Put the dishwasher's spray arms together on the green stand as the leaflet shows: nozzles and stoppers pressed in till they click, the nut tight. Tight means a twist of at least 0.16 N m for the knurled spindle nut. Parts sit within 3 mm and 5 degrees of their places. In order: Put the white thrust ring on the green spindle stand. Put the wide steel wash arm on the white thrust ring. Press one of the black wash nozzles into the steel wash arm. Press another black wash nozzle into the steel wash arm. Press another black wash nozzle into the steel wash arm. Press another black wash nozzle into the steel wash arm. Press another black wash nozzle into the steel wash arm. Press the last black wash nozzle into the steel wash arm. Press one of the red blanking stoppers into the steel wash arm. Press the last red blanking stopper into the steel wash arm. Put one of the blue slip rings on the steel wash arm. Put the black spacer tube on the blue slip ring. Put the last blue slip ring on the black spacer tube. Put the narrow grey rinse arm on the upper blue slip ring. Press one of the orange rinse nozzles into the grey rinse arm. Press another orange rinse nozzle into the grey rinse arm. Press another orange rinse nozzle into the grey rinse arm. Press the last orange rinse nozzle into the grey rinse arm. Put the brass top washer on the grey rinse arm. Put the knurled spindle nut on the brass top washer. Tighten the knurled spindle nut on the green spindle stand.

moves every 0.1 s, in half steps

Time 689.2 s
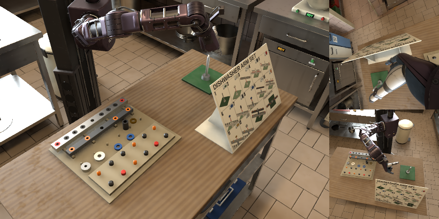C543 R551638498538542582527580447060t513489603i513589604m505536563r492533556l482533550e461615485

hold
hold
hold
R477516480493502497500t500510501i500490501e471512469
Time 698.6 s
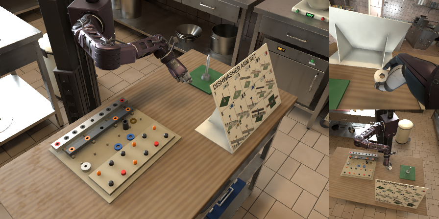C543 R528688509544587523548498413023t513515605i513564606m505537562r492534555l482533550e451637470

R561472597500486500500e579458560
R560474599500486500500e576456569
R560474599500486500500e569458574
R559472598500486500500e562468574
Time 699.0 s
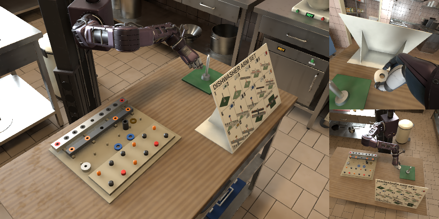C543 R540683529541587527557498418023t513515605i513564606m505537562r492534555l482533550e467628483

R559472598502486499500e558480574
R558474596502486499500e552488573
R553480589499486498500e547494570
R546490578499488498500e540502562
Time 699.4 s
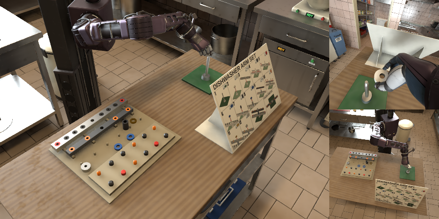C543 R552679547539587530564498423023t513515605i513564606m505537562r492534555l482533550e478625499

R531506556
R516524530502496499500
R503526508
R498516501
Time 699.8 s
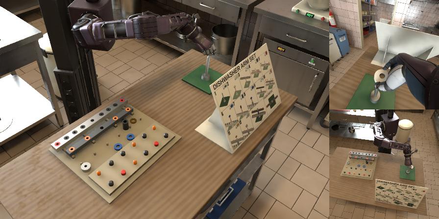C543 R555683552538587532566499425023t513515605i513564606m505537562r492534555l482533550e483628504

hold
hold
hold
hold
R496498501
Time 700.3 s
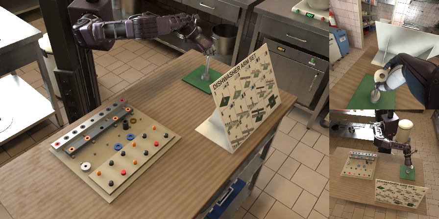C543 R555683552538587532566499425023t513515605i513564606m505537562r492534555l482533550e483628504

R492498503
hold
hold
hold
R502508511
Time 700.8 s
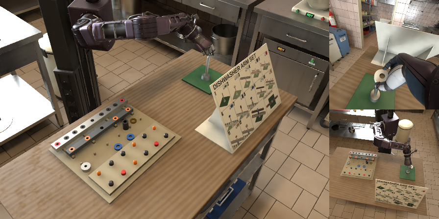C543 R555683553538587532566499425023t513515605i513564606m505537562r492534555l482533550e483628504

R504518517
R503528515
R500532507
R498534504
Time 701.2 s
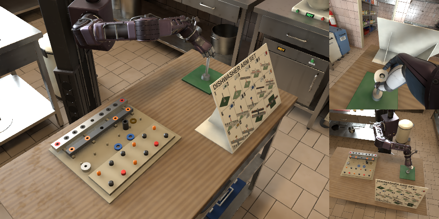C543 R555688555538587532566499425023t513515605i513564606m505537562r492534555l482533550e485631506

R497540502e508520504
R498552504e510526508
R499566503e512534511
R499570503
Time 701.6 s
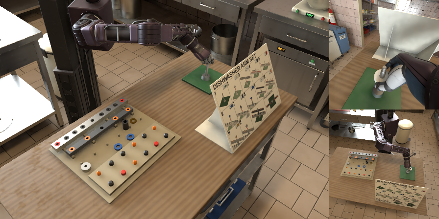C543 R555698555538587532566499425023t513515605i513564606m505537562r492534555l482533550e487637507

R498570501
R497568502
R497562502
R497548502
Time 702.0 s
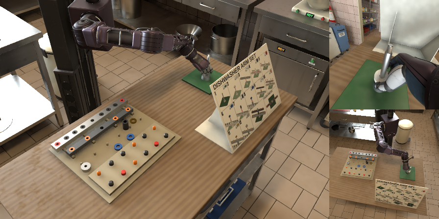C543 R555712555538587532566499425023t513515605i513564606m505537562r492534555l482533550e488646508

R497534502
R498518501
hold
hold
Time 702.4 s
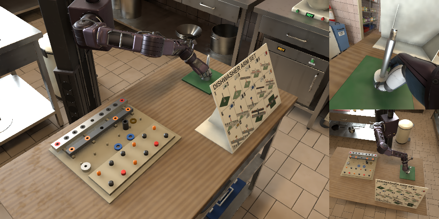C543 R555717554538587532566498425023t513515605i513564606m505537562r492534555l482533550e489650509

hold
Rt500501500i500499500
Rt499500500i500499500
Rt500498500i500502500
Rt500495500i500505500
Rt500492500i500509500
Ri500506500
Rm500500501
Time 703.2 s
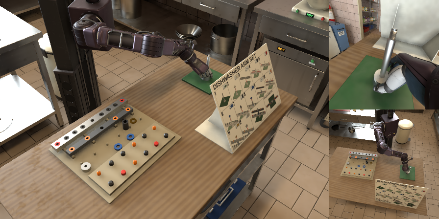C543 R555717554538587532566499425034t513508605i513572606m505537562r492534555l482533550e489650509

hold
Rt500500499
hold
R494488499i500499500
R487474495
R482460488
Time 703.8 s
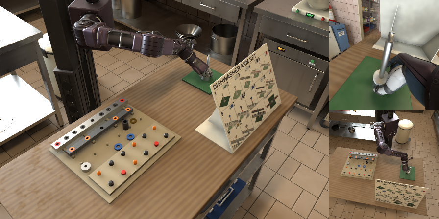C543 R554715554538587532566499425035t513507604i513572606m505537562r492534555l482533550e488648507

R480456485
R471460479500498500500
R458466466498496501500
R441478448498492501500e458474434
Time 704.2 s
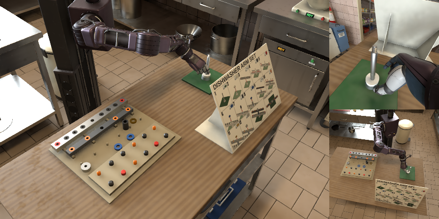C543 R549707549538587532567498426035t513507604i513571606m505537562r492534555l482533550e484643500

R426496434500488500500e443488416
R425508435500488500500e436508413
R436512444500490500500e437522422
R458510466500494500500e455518448
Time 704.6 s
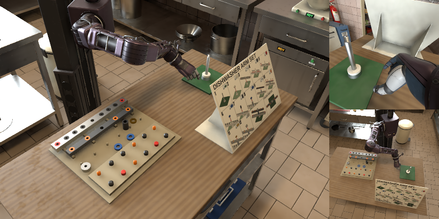C543 R535708536536587535572498431035t513507604i513571606m505537562r492534555l482533550e472643484

R481502486e477510477
hold
hold
hold
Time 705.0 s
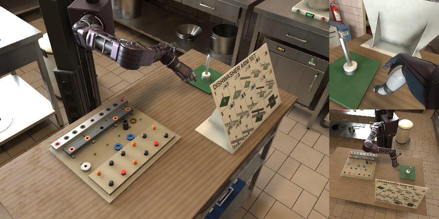C543 R532708534535586536573498432035t513507604i513571606m505537562r492534555l482533550e469645481

hold
hold
B500501496
B501505484
B503510467
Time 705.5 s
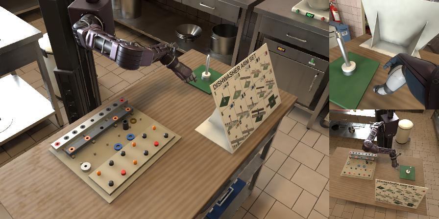C543 R532708533536586535572498430035t513507604i513571606m505537562r492534555l482533550e468645481

B505515451
B507517442
B507519435
B507519435
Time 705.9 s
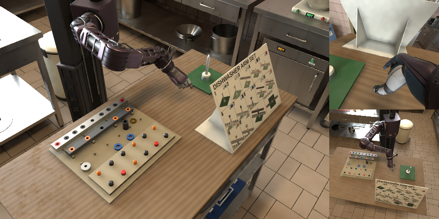C543 R526708519541587528559498419035t513507604i513571606m505537562r492534555l482533550e454645478

B507518438
B506516448
B503511463
B502506479
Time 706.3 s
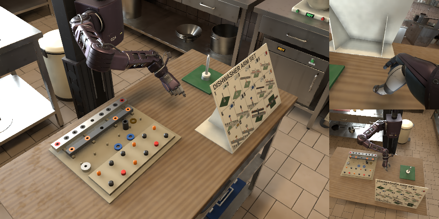C543 R519708507545587522546498411035t513507604i513571606m505537562r492534555l482533550e441645478

hold
hold
hold
hold
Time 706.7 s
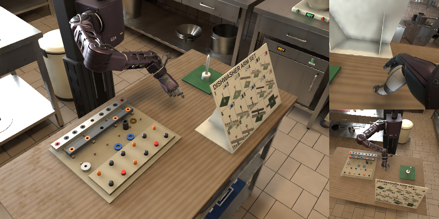C543 R518708506546586521545498411035t513507604i513571606m505537562r492534555l482533550e440645478

R490466500t500504501i500497500
R476434493500498500500t500509500i500494500m500500499
R453422483500494500500t500503500i500497499m499500500e427454482
R430430474500490500500t500510499i501491499m500500499e399462480
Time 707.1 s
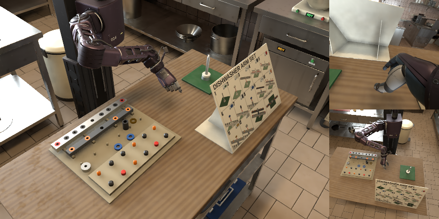C543 R514698504545586522546498411026t513513604i513567605m505537562r492534555l482533550e433639476

R414446466500488500500t500498500i500501500m500500501
R405458461500488500500
R400466461499488502500
R399470462499488502500
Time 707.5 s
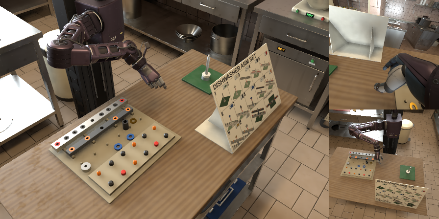C543 R495689497543586525553498415028t513512604i513567605m505537563r492534555l482533550e406639473

R400472461500486500500
R399474460500486500500
R399478460500486500500
R399482460500488500500
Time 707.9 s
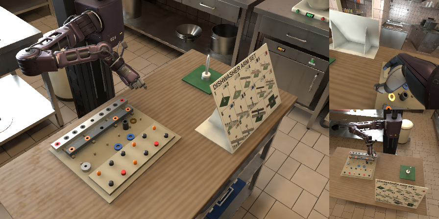C543 R475683489541586529561497421029t513511604i513568605m505537563r492534555l482533550e376652480

R399486460500488503500
R397488458500486503500
R398492457499486502500
R397496456499486502500e447556568
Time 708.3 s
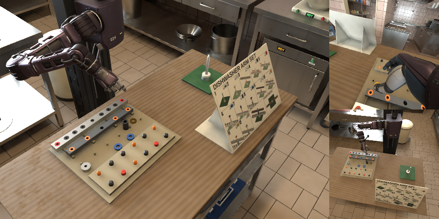C543 R454681481539586532568497426029t513511604i513568605m505537563r492534555l482533550e358667495

R395500457500486503500e453538562
R398506457502486501500e453510560
R406520460502488501500e457490553
R417536465500490503500e461482548
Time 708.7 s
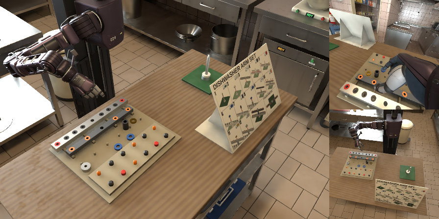C543 R433682472536586536574497433029t513511604i513568605m505537563r492534555l482533550e349671507

R446560476
R475578487499498502500
R493588495499498502500
R498584499
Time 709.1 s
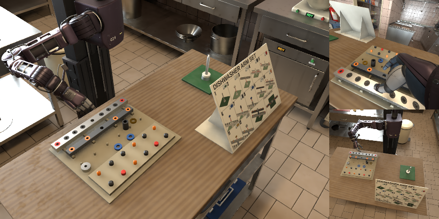C543 R425696469534586537576498435029t513511604i513568605m505537563r492534555l482533550e345672513

R502574501e503524510
R502562501e501520508
R502536501e502512504
R502514501
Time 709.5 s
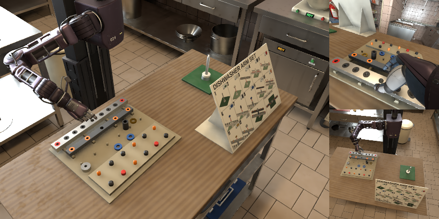C543 R425709469534587537576498435029t513511604i513568605m505537563r492534555l482533550e346675515

hold
hold
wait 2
R504500501
R506500499
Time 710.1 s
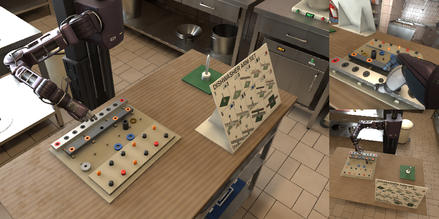C543 R425709469534587537576498435029t513511604i513568605m505537563r492534555l482533550e346675514

hold
hold
hold
R500518500
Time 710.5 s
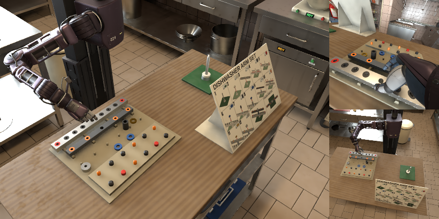C543 R426709469534587537576498435029t513511604i513568605m505537563r492534555l482533550e346675514

R496536499
R496542499
R500532500
R503518500
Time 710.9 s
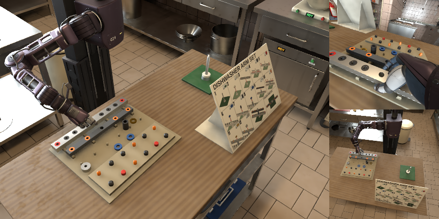C543 R425717468534587537576498435029t513511604i513568605m505537563r492534555l482533550e346677515

R503508502
hold
hold
hold
Rt500505500i500495500
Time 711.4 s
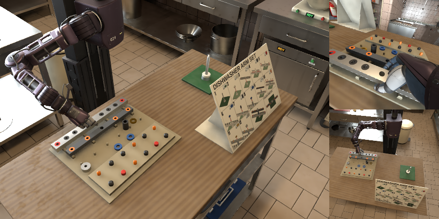C543 R425717468534587537576498435028t513511604i513567605m505537563r492534555l482533550e346677515

hold
Rt500505500i500495500
Rt500504500i500499500
Rt500504500
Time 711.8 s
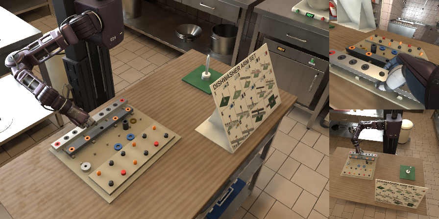C543 R425717468534587537576498435021t513517604i513564606m505537563r492534555l482533550e346677515

Rt500504500
Rt499504500
Rt500505499i501493499m500500499
Rt501516496i502481496m500500497r500500498l500500499
Rt502526491i503471491l500500498
R503488500t503527490i504470490m500500497r500500498l501500498
R503468500t503529489i505470489m500500497r500500498l501500498
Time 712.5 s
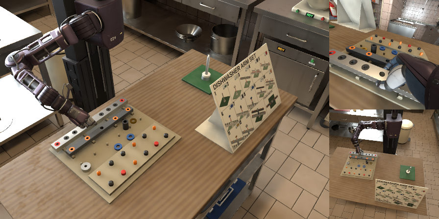C543 R425717468533587537576498435017t513520604i514562605m505537560r492534553l482533548e346677515

R504440501r500500498l501500498e498488496
R508412506m500500497r500500498l500500498e497484493
R518398513t510529489r500500498l500500498
R528396520
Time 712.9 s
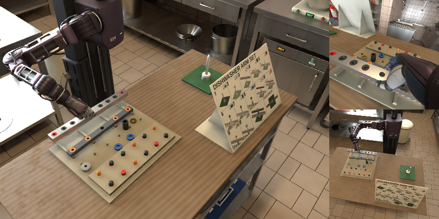C543 R426702469533587537576498435017t513520605i512562605m505537556r492534550l483533545e346673513

R542400527t504529489i505471490m500500498r499500498l500501498
R554408534e516476464
R564416541e524480456
R571424548t501529489m500501498r500501499l500501499
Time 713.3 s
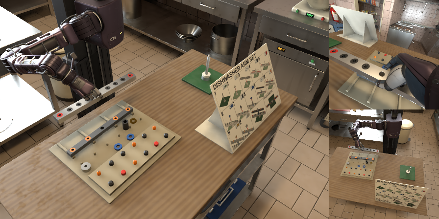C543 R436683475533587537576498435017t514520605i512562605m505537554r491534549l482534544e348667506

R579432554
R584440558
R589450558501502498500
R593458562r500501499
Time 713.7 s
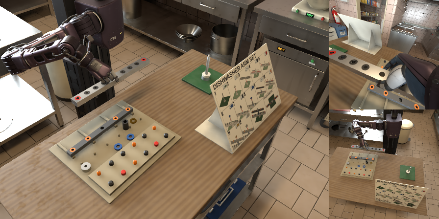C543 R452672486533587537576498435017t512520604i512562605m505538553r492535548l482535543e357659494

R594464565
R596472566
R596480566
R597486567
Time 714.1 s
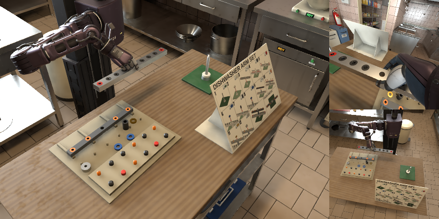C543 R471666499534587537576498435017t512520604i512562605m505538553r492536547l482535543e376649480

R597490567e622450460
R597496567e630450473
R597500567500502500500e632452484
R596504566e636464496
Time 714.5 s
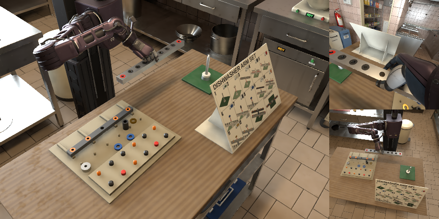C543 R491666512533587537576499435017t512520604i512562605m505538553r492536547l482535543e403639473

R594508565e630470507
R596510566500502497500e628476517
R594512565e622486526
R594512565e618492535
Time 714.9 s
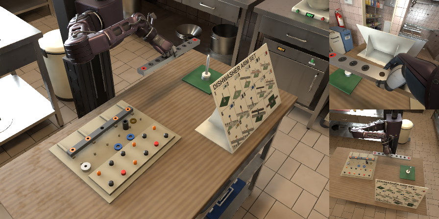C543 R510668525534587536575498434017t512520604i512562605m505538553r492536547l482535543e430634476

R597510564e613494544
R597512564e608496552
R595512563e600502557
R594512565498502499500e595504563
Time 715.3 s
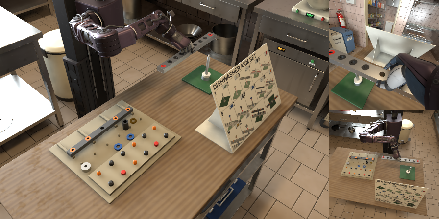C543 R530671538534587537575498434017t512520604i512562605m505538553r492536547l482535543e452633486

R593512562e587508567
R593510562e581510573
R585514556e571512573
R572518547
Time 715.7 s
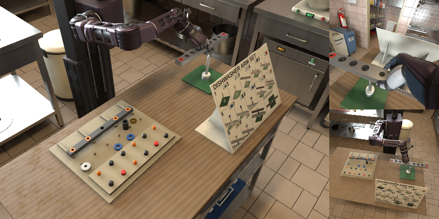C543 R549674550534587536575498434017t512520604i512562605m505538553r492536547l482535543e469635501

R550526530
R522530513501502498500
R506526499
R498514496
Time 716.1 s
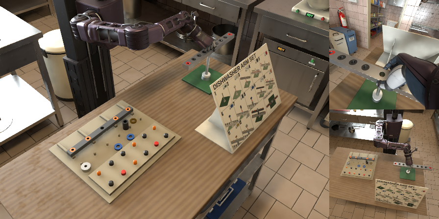C543 R555680555534587536574499433017t512520604i512562605m505538553r492536547l482535543e474640506

Rt505529489
hold
hold
hold
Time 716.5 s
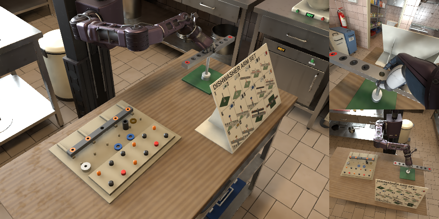C543 R555681554535586536574498433017t513520604i512562605m505538553r492536547l482535543e474640506

hold
R494496501
hold
hold
